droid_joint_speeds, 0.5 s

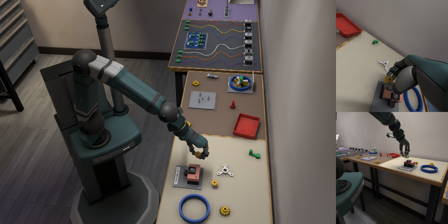R joints -37 3 117 22 3, 448 312 93, -1 3 -100, 82 57 0, 17, tips 15 30 124, 24 62 125, 6 61 125. Torso joints 490. Base. Camera 1146 -160 1117, -65 33 -68, 49 87 -5

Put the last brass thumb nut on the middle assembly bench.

[-0.16, 0.05, 0.16, -0.20, 0.17, 0.99, 0.001, 0.002, -0.002, -0.001, 0.002, 0.000, 0.000, 0.001, 0.000, 0.000, 0.000, 0.000, 0.000]
